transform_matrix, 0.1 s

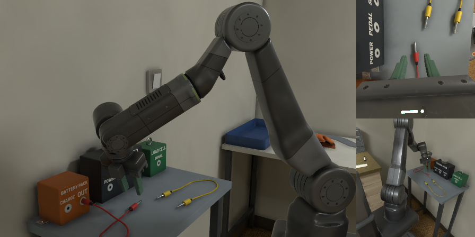R 532 118 66, -2 -40 -91, -100 6 0, 36. Camera 101 874 451, 36 -91 -21, -93 -37 2
matrix: -0.054 -0.998 -0.025 0.532 -0.913 0.059 -0.404 0.118 0.405 0.001 -0.914 0.066; gripper: 0.036

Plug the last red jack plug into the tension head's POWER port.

matrix: -0.052 -0.998 -0.024 0.531 -0.913 0.057 -0.405 0.119 0.405 0.001 -0.914 0.057
